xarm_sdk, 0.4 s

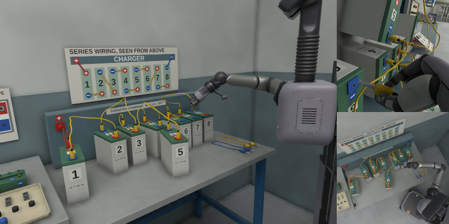R 507 -270 253, 63 -31 -71, 40 92 -5, 4, tips 13 27 104, 13 49 105, 5 38 53, -8 36 47. Base. Camera 244 927 503, 31 -92 -22, -95 -31 -4
arm.set_servo_cartesian([506.7, -270.2, 253.4, -176.2, 44.5, 159.0])
arm.set_gripper_position(46)
arm.move_thumb(12.8, 26.8, 104.1)
arm.move_index(13.5, 49.3, 105.1)
arm.move_middle(5.1, 38.2, 52.8)
arm.move_ring(-8.2, 35.8, 47.2)
base.move(0.0, 0.0, 0.0)

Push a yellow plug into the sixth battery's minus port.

arm.set_servo_cartesian([556.3, -276.1, 227.9, -180.9, 48.9, 158.0])
arm.set_gripper_position(0)
arm.move_thumb(14.9, 45.7, 97.3)
arm.move_index(16.4, 31.4, 97.5)
arm.move_middle(5.0, 38.2, 52.7)
arm.move_ring(-8.2, 35.3, 47.5)
base.move(0.1, 0.0, 0.0)
